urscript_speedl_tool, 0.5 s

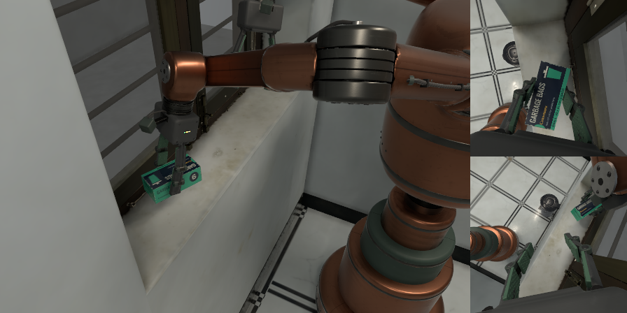R 38 451 811, -11 91 -40, -93 -24 -28, 78. L -166 603 625, -21 96 -16, -61 0 80, 59. Camera 718, -1 65 76, 100 1 0

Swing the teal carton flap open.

speedl(in_tool([0.026, 0.074, 0.135, -0.43, 0.28, 0.84]), a=5) # right
rq_move(111) # right
speedl(in_tool([0.000, 0.000, 0.000, 0.00, 0.00, 0.00]), a=5) # left
rq_move(149) # left
